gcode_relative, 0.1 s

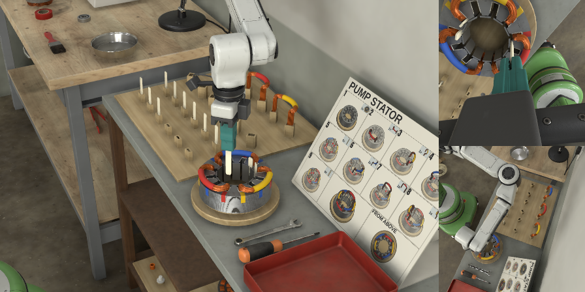R 550 -423 193, 0 0 -100, -78 -62 0, 2. Base. Camera -131 -1470 1007, 44 71 -55, 84 -54 -1

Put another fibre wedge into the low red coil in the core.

G91 G1 X0.2 Y-0.1 Z-5.3 A0.0 B0.0 C0.0 S0.0
